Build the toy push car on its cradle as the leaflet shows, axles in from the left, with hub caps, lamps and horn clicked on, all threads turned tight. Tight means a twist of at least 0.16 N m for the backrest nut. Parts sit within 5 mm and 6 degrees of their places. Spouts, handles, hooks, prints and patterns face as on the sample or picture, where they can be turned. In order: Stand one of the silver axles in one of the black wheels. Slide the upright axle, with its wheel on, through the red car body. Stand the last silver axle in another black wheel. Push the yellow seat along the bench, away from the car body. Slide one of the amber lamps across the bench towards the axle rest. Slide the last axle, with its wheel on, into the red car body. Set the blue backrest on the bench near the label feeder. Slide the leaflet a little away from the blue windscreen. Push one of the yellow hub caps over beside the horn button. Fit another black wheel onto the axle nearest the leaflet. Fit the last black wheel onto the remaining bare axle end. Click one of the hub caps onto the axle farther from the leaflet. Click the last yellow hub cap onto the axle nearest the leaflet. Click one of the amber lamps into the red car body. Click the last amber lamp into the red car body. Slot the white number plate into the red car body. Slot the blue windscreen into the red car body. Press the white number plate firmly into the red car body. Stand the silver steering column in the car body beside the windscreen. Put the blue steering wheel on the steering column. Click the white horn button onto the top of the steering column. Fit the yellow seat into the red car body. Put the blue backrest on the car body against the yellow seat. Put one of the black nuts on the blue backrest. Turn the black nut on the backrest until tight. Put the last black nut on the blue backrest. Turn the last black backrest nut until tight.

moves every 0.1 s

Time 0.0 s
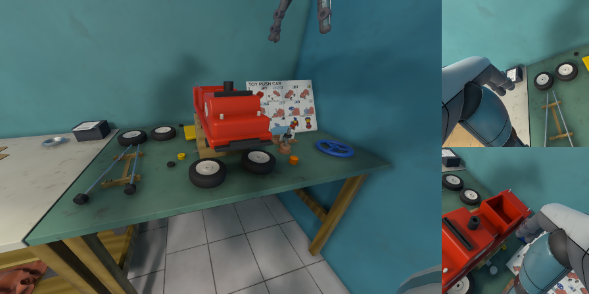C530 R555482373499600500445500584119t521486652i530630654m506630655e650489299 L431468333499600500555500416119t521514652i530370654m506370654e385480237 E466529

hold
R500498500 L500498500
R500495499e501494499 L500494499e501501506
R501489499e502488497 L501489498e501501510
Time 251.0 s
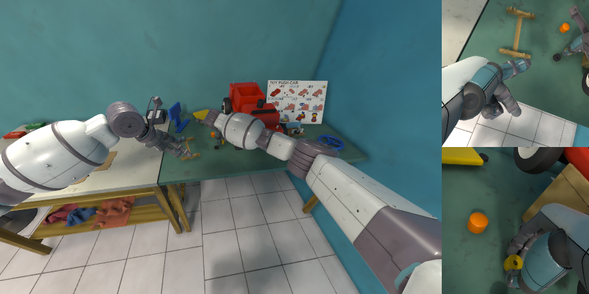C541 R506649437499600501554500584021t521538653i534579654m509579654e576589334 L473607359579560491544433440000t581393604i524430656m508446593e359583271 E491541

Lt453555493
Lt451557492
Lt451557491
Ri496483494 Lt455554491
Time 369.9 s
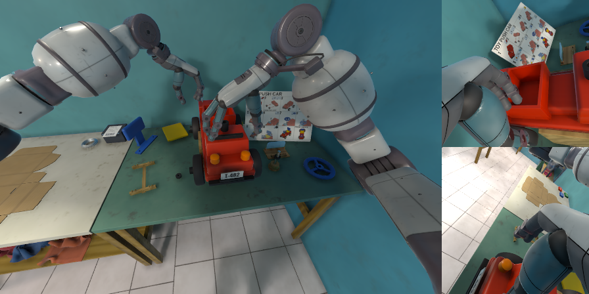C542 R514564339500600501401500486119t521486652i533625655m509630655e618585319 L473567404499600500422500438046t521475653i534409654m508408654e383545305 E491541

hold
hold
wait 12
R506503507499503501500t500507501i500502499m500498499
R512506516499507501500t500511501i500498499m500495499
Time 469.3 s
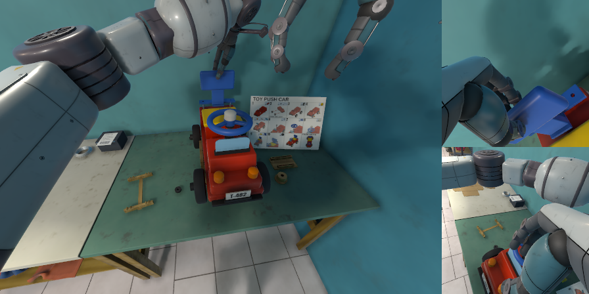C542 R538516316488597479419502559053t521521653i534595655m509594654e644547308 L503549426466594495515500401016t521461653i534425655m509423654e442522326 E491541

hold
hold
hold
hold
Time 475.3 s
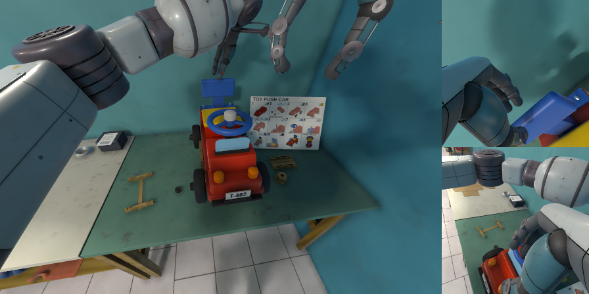C542 R538516316488597479419502559053t521521653i534595655m509594654e643547308 L504548425466594496517502401036t522470653i534414655m509414655e442521326 E491541

hold
hold
hold
hold
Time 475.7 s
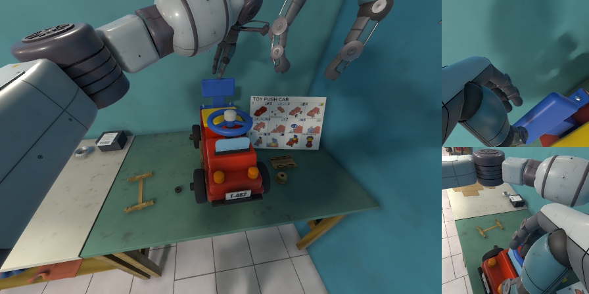C542 R538516316488597479419502559053t521521653i534595655m509594654e644547308 L504547425466594496517502401036t522470653i534414655m509414655e442521325 E491541

hold
L499500500
hold
hold
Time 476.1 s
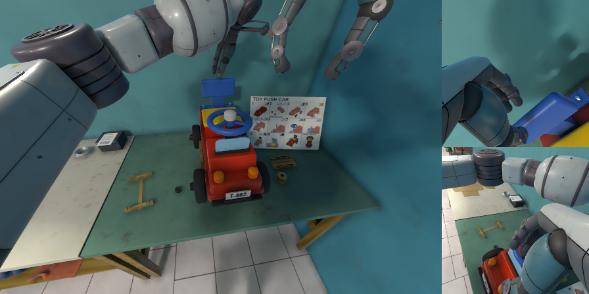C542 R538516316488597479419502559053t521521653i534595655m509594654e644547308 L503547425466594496517502401036t522470653i534414655m509414655e442521326 E491541

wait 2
Lt499505501i499494502m499505497
Lt499518502i496479503m498520483
Lt500530502i495466501m498528463
Lt501534499i492465497m500525451
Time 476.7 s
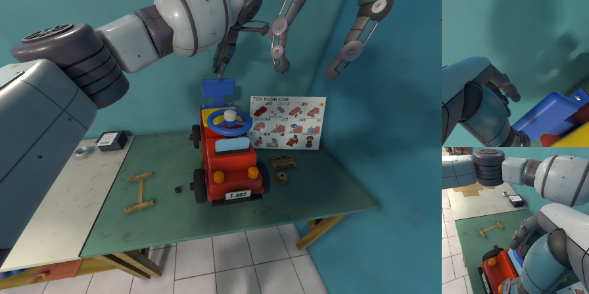C542 R538516316488597479419502559053t521521653i534595655m509594654e644547308 L503547425466594496517502401052t521486656i531394658m507433637e442521326 E491541

Lt501528496i493477495m501513461
Li493489496m501504479
Li496495498m501502491
Lm500500494
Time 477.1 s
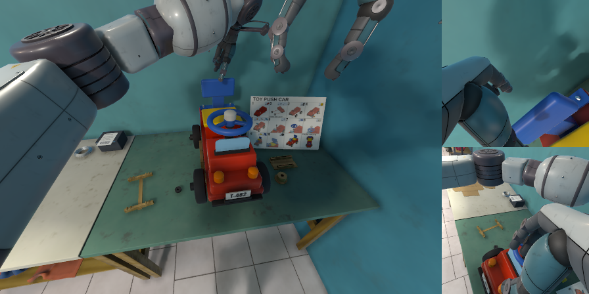C542 R538516316488597479419502559053t521521653i534595655m509594654e644547308 L503547425466594496517502401084t522513652i522372653m508446598e442521326 E491541

Lm500500495
hold
hold
hold
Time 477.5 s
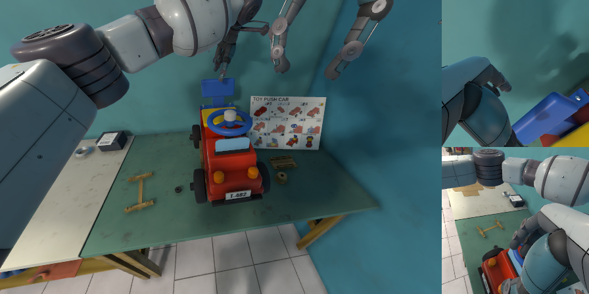C542 R538516316488597479419502559053t521521653i534595655m509594654e644547308 L503547425466594496517502401085t522514652i522370653m508446593e442521326 E491541

L488504501500502500500t500493502i500502501
L475508501500504499500t500490502i500505502
L460515502500506498500t500487501i500508502
L451519503500507498500t500488500i500510501e447515490
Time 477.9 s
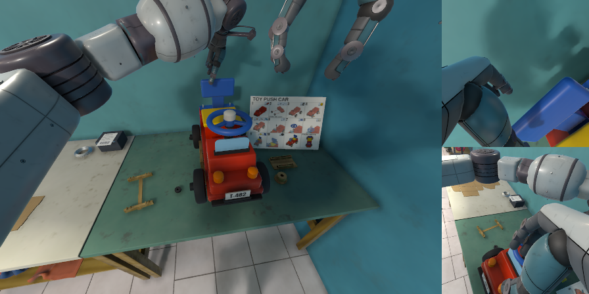C542 R538516316487597479419502559053t521521653i534595655m509594654e643547308 L492552426467594498510502401069t522502654i522379655m508446593e431524325 E491541

L448525504500508498500t499490500i499509500e447518489
L451529505501508497500t499491500i499508499e450522488
L457535506502508497500t500490500i500507499e453526486
L461539508503508497500t500489500i500509500
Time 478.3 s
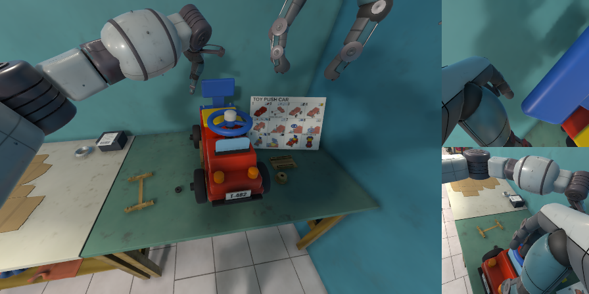C542 R538516316487597479419502559053t521521653i534595655m509594654e644548308 L473565429470595504498504400052t521490653i521389655m508446593e410533320 E491541

L467544510503507496500t500490500i500510500
L470547511503506495500t500491500i500511500
L474549513502507495500t500491500i500511500e476530488
L478550515502507494500t500492500i500511500e482528490
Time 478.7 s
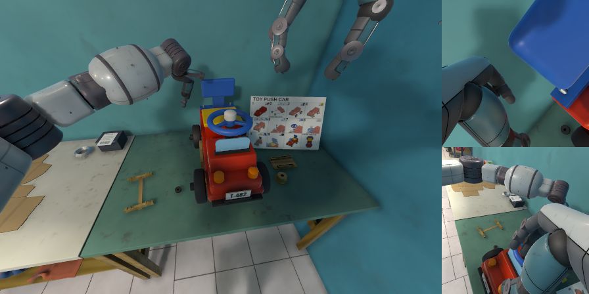C542 R538516316488597479419502559053t521521653i534595655m509594654e644547308 L461584434477597510488507401034t521479653i521402655m508446593e398546314 E491541

L482550517500508493500t500502500i500501500
L484551519499508493500t501494499i501509499m500500498
L488552519497509492500t500501500i500502500m500499500
L491553518496509491500t500496500i500505500e508527500
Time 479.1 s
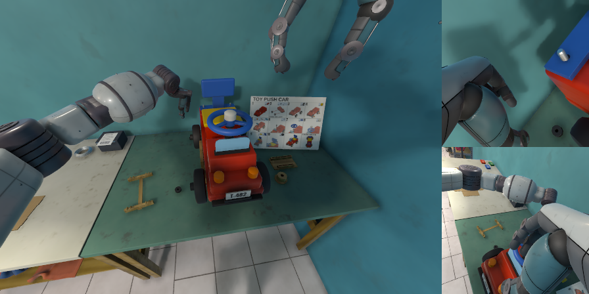C542 R538516316488597479419502559053t521521653i534595655m509594654e644547308 L455606442489599508477505403028t521476653i522408655m508446592e396559313 E491541

L492555515496509491500t500496500i500505500m500500501e511526501
L493555512496508492500t501484497i502516497m500500497
L496553509495508492500t500499500i500501500m500500501
L498549506495507493500m500500501
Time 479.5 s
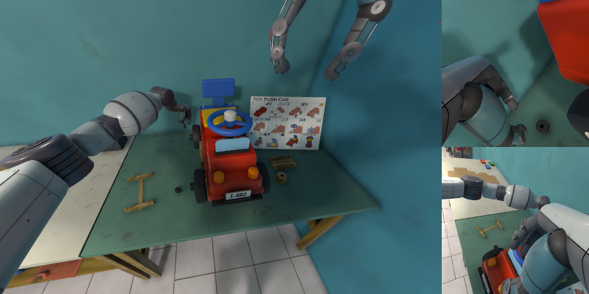C542 R538516316488597479419502559053t521521653i534595655m509594654e644548308 L453629446502600501466501406017t522468652i523416654m508446592e403570314 E491541

L499537504497505494500
L499525503498503496500
L499511501t500501500
L500503500500501500500
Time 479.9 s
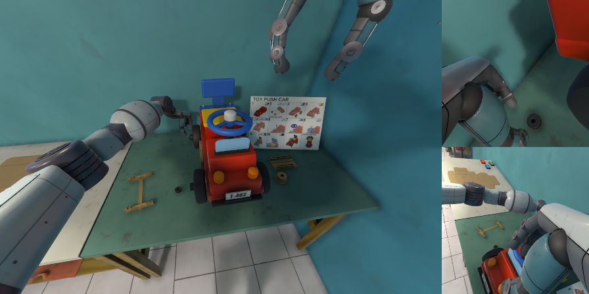C542 R538516316488597479419502559053t521521653i534595655m509594654e644548308 L453638447506600498462500407025t521474653i522411655m508446593e409576315 E491541

hold
hold
L506509500
L510518500
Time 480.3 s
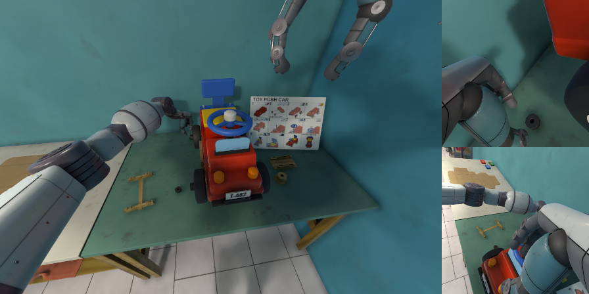C542 R538516316488597479419502559053t521521653i534595655m509594654e644548308 L455641447506600498461500408025t521474653i522411655m508446593e410577315 E491541

L511524499499500500500
L507524500e509507502
L505521499e507506501
L502516500
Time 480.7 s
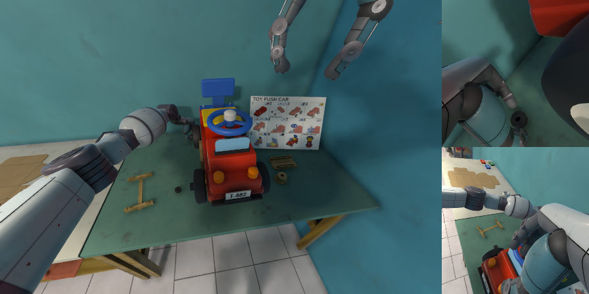C542 R538516316488597479419502559053t521521653i534595655m509594654e643548308 L457650446506600497462500408025t521474653i522411655m508446593e414580316 E491541

L500508500
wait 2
L500500500
Lt500498500i500502500
Lt500495500i500505500
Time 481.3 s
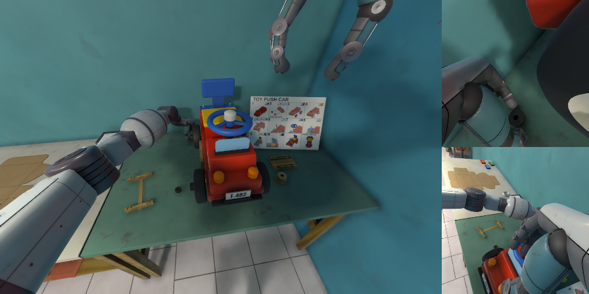C542 R538516316488597479419502559053t521521653i534595655m509594654e644548308 L458651446506600497462500408024t521473653i522412655m508446593e415581316 E491541

Lt500495500
Lt500495500i501505500
Lt500496500i501505500
Lt500496500i501505500
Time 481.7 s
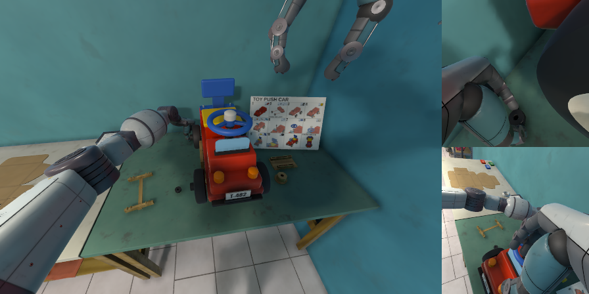C542 R538516316488597479419502559053t521521653i534595655m509594654e644548308 L458651446506600497462500408015t521467653i523417655m508446593e415581316 E491541

Lt500496500i500505500
Lt500499500i500502500
Lt500495499i500506499m500500498
Lt501491497i502510497m500501496
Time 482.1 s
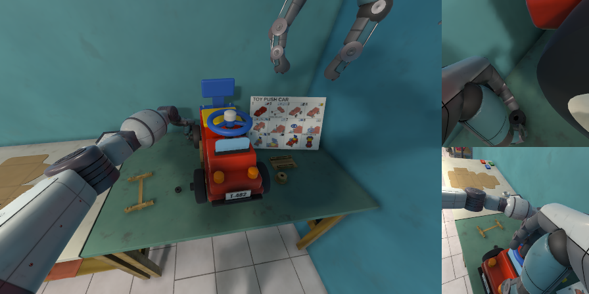C542 R538516316488597479419502559053t521521653i534595655m509594654e644548308 L458651446506600497462500408013t521466653i523419655m508446592e415581316 E491541

Lt501489497i502511497
Lt501487497i502512497m500500496
Lm500500496
Lm500500496
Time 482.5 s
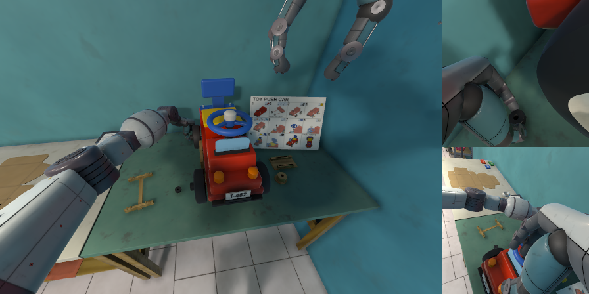C542 R538516316488597479419502559053t521521653i534595655m509594654e644548308 L458651446506600497462500408012t522465653i524420655m508446587e415581316 E491541

Li501512497m500500496
R500501502t500501500i500499500 L500498500
R497506511501500500500 L500488500m500500496
R494511522 L499474501
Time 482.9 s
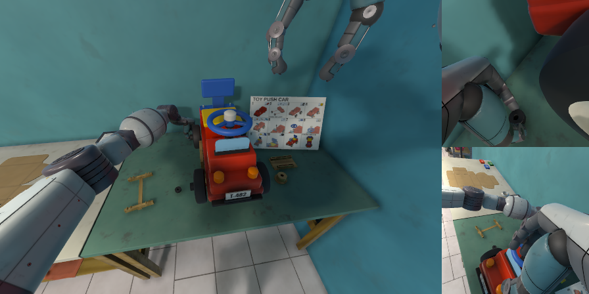C542 R537518319488597480419502559052t521522653i533594655m509594654e643548308 L458648446506600497462500408012t522465653i523420655m508446582e414581316 E491541

R491518534502500499500 L501461501500501500500m500500496
R488523544503500499500 L503453501500502500500
R487525548504500499500 L507448500500503500500m500499498e491475504
R487526549504500499500 L508444500500504500500e494472505
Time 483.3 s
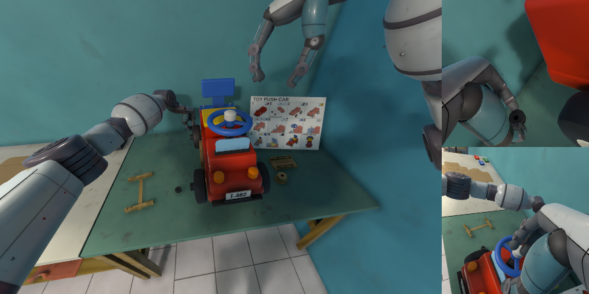C542 R533526337489598483419501559052t521522653i533594655m509594654e639554312 L459628446506600498459500409012t522465653i523420655m509446579e410573316 E491541

R487526548505501498500 L510443499500505500500e497473505
R487527547505501498500 L512444499500506499500e501474506
R488530546505501498500 L512445498500506500500e502474506
R489533545506501499500 L513444497500505500500e502473505
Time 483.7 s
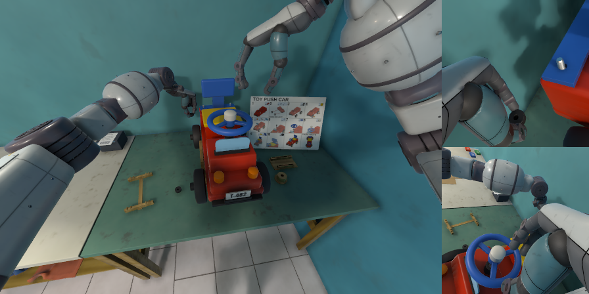C542 R528538357491599488420500559052t521522653i533594655m509594654e633560316 L464604446505600498452501413012t522465653i523420655m509445579e409561318 E491541

R491537541506501498500 L516446494500506500500e502474504
R493540538505500498500 L519447492501507500500
R495542537505500498500 L525451487501508501500
R496543537505500497500 L529458483500509501500
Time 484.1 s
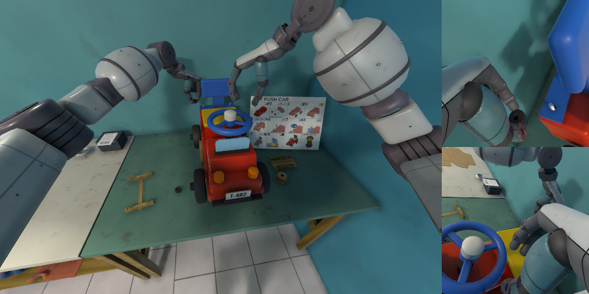C542 R525555374494600495420499559052t521522653i533594655m509594654e630567317 L473583441504600499443502418012t522465653i523420655m509445579e410551320 E491541

R497543537505500497500 L533472478498510500500
R497542538504500497500 L532485476497510499500
R497540536504500496500 L521502483497506499500
R497537531503500496500e493509502 L508512493e499505499
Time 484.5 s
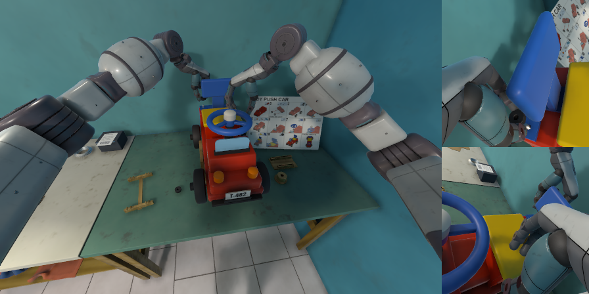C542 R524572389499600499419500559052t521522653i533594655m509594654e625574318 L483578433504600496434500425012t522465653i523420655m509445579e410550320 E491541

R497530518 L500512499e498502499
R499522507 L499504500e500501500
R501511500502500500500 Le501501501
hold
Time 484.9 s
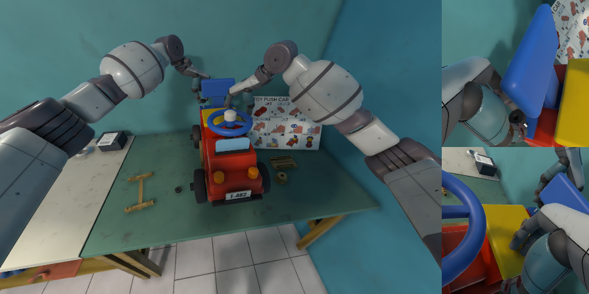C542 R523580393500600500419500559052t521522653i533594655m509594654e625577317 L483580433505600495434500425012t522465653i523420655m509445579e410551320 E491541

Lt500489498i502513497m500499500
hold
hold
hold
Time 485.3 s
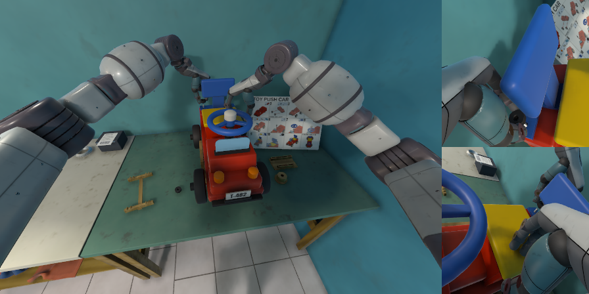C542 R523579392500600501419500559052t521522653i533594655m509594654e626577317 L483580433505600495434500425013t521465653i523420655m509444579e410551320 E491541

R499500500 L500501500
R498499501500500501500 L500503500500501499500
R497499502 L500506500
R497501503 L499507501
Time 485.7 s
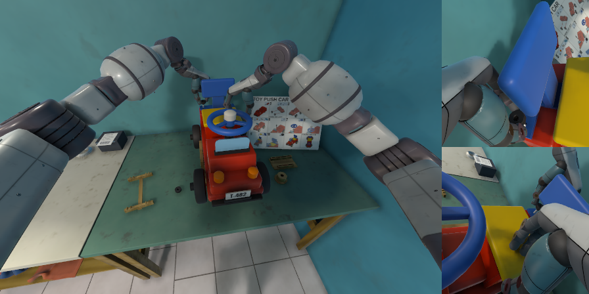C542 R522579393500600501419499559052t521522653i533594655m509594654e625577318 L483582433506600495434500425013t521466653i523420655m509444579e410552320 E491541

R498502502499500500500 L499506501
L500506500
L500506499
L500506499
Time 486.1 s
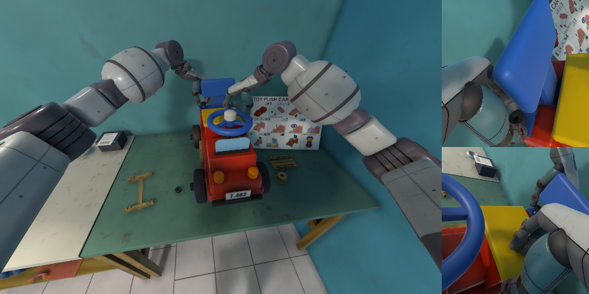C542 R522580393500600500419500559052t521522653i533594655m509594654e624577318 L483585433506600495434500425013t521466653i523420655m509444579e410553320 E491541

L500504500
hold
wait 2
R500503500
R500506500
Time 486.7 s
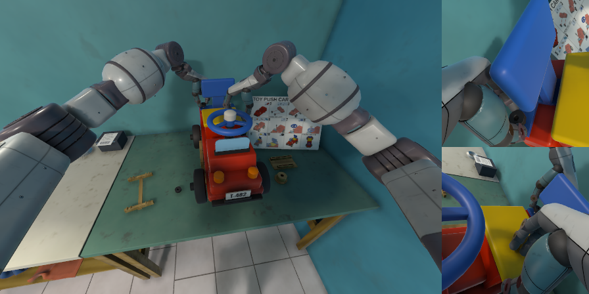C542 R522580393500600500419500559052t521522653i533594655m509594654e624578318 L483585433506600495434500425013t521466653i523420655m509444579e410554320 E491541

R500507500
R500509501
R500509501 L500501501
hold
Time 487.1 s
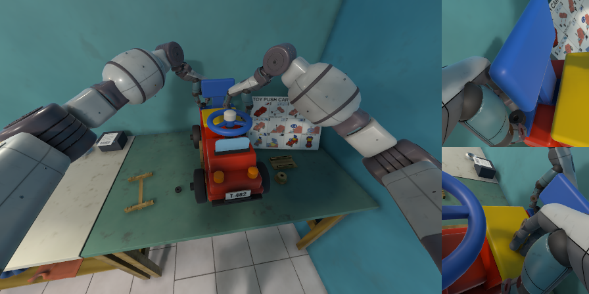C542 R522580394498600501419498559051t521522653i533593654m509594654e625579318 L483585433506600495434500425013t521465653i523420655m509444579e410554320 E491541

Rm500500501
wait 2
L500500500t501494499i501506499
R501510500i501501501 Lt500501500i500501500
Ri501502501 L500501500i500499500
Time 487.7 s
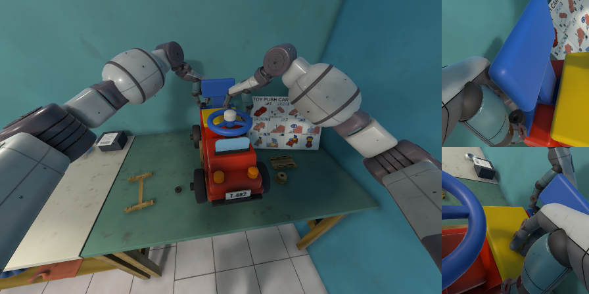C542 R522580394498600501419497559051t521522653i533593654m509593654e625579317 L483585433506600495434500425013t521465654i523419656m509444579e410554320 E491541

L500503500t500501500
R500510501 L499504501501500501500t500501500
Rm500500501 Lt500502500i500500499
L500501502500500500500t500505500i499496499m500500501
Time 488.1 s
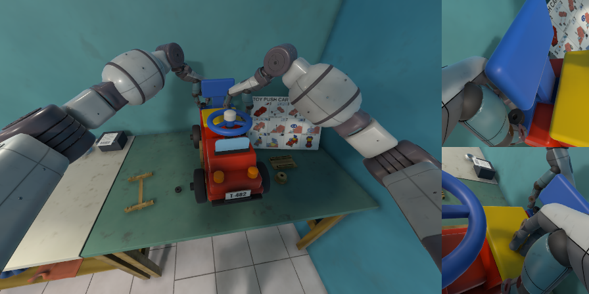C542 R522580394497600501419497559051t521522653i534593655m509594654e625579317 L483586433505600496434500425016t521467653i523417655m509444579e409554320 E491541

L500501502t500504500i499495499m500501506
Li499495500m500500507
Lt500496500i500502500m500501513
Rm500501501 Lt501493500
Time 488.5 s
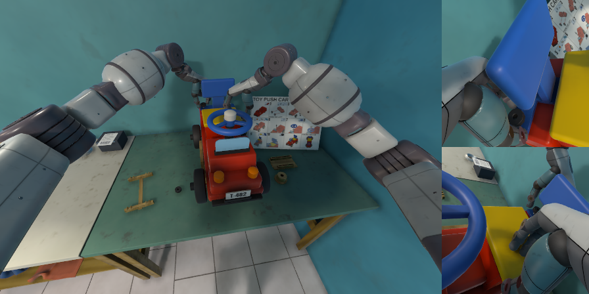C542 R522580394497600501419497559051t521522653i534593655m509593654e625579317 L483586433505600496434500425021t521470654i522413655m509445587e409555320 E491541

Ri501503500 Li501505500
Lt500494500i500505500
Lt500500499i501504500
Lt500498499i500501500
Ri500503501 Lt501494498i501505499m500500498
